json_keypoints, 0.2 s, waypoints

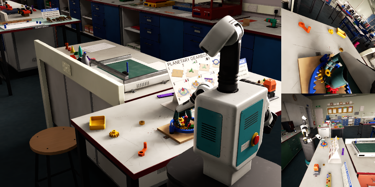R 440 -341 57, 1 1 -100, 82 57 1, 15, tips 14 32 124, 23 60 125, 6 63 125, -10 43 56, -22 42 51. Base. Camera -546 894 885, 67 -64 -38, -70 -71 -3
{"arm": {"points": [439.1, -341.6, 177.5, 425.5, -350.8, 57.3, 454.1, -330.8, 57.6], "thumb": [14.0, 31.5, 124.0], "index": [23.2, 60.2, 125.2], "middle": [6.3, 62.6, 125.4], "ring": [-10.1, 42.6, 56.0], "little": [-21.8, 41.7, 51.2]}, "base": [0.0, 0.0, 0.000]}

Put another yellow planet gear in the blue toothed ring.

{"arm": {"points": [439.5, -341.8, 174.4, 431.8, -346.8, 54.3, 448.3, -335.3, 54.4], "thumb": [13.9, 40.4, 121.5], "index": [23.4, 58.4, 124.9], "middle": [5.8, 56.3, 123.3], "ring": [-10.6, 42.1, 56.4], "little": [-21.2, 41.0, 51.5]}, "base": [-0.1, -0.2, 0.000]}
